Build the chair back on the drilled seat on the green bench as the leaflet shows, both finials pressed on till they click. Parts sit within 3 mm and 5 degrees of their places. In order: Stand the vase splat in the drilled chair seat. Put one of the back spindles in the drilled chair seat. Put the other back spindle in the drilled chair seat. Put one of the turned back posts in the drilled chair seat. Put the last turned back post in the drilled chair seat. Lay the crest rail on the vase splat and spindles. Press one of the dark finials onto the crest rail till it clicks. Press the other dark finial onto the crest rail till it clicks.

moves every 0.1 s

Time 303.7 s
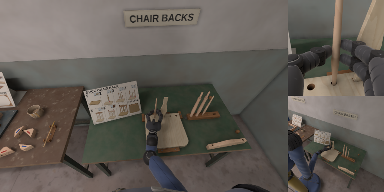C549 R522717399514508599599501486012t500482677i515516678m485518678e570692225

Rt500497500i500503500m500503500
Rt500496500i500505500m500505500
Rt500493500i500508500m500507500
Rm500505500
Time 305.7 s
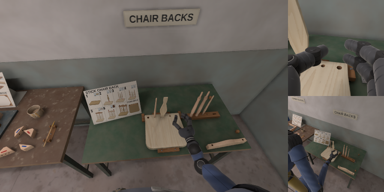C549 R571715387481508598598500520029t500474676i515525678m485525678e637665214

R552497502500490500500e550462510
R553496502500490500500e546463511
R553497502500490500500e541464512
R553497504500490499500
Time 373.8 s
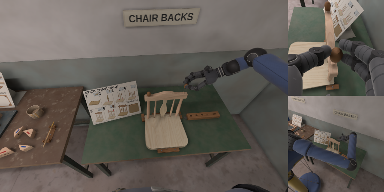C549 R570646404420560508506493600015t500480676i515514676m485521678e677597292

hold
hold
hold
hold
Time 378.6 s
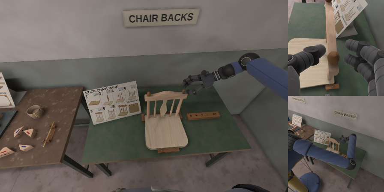C549 R570657404421561507504494600033t500470678i515526678m485526678e675600294

R498514494t500510498m500496500
R499509499t500508499i500496500m500496500
Ri500496500m500501500
Rt500501500i500496500m500501500
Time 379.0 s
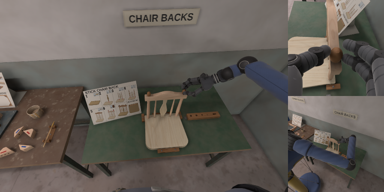C549 R570660403421560507504494600020t500479677i515521678m485523678e675602293

R499499498t500501500i500501500m500499500
Rt500503499i500499500m500496499
Rt500506498i500498499m500494499
R499496499t500508497i500495498m500493498
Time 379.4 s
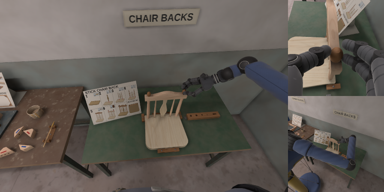C549 R570660403421560507504494600018t500480676i515519677m485522678e675602293

R499494499e502495501
R499493499m500492498
hold
Ri500499500
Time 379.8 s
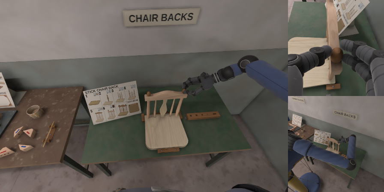C549 R570659403421560507504494600015t500481676i515516676m485522678e675600293

hold
R499498499
R499499499t500503499m500497499
R499500499t500499500i500501500m500501500
R499500498t500498500i500503500m500502500
Rt500497500i500504500m500503500
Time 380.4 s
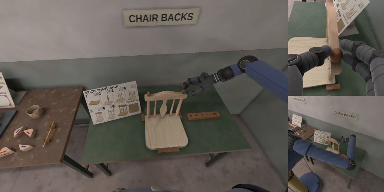C549 R570659403421560507504494600017t500480676i515516676m485524679e675600293

Rt500496500i500505500m500504500
R499499499t500491500i500509501m500507500
Rt500491500i500509501m500504499
R501497499t500492500i500508501m500503499
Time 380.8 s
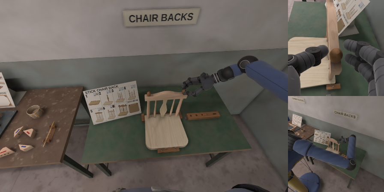C549 R570659403421560507504494600032t500472676i515524677m485529679e675600293

R505493498t500487500i500514501m500510499
R511487498t500488500i500514501m500511500
R517481497
R522475497
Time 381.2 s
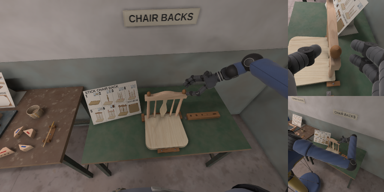C549 R574655403421560507505494600056t500459676i515538678m485539678e677597291

R528471496
R529470496
R526472497
R521477497
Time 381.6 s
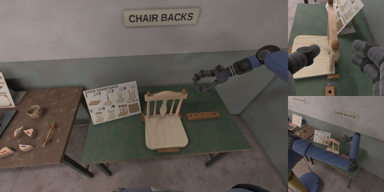C549 R586643402421560508505494600059t500458676i515540678m485540678e681589288

R516483498
R509489498
R502494499
R499497499
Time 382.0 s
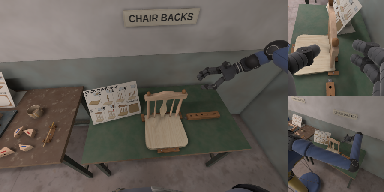C549 R591639402421560507505494600059t500458676i515540678m485540678e683586286

hold
hold
hold
hold
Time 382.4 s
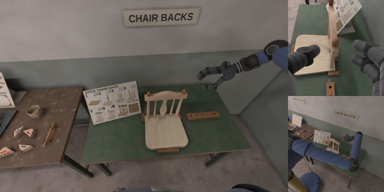C549 R591639401421560507504494600059t500458676i515540678m485540678e683586286

hold
hold
hold
hold
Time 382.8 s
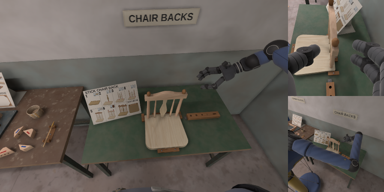C549 R591639401421560507504494600059t500458676i515540678m485540678e683586286

done
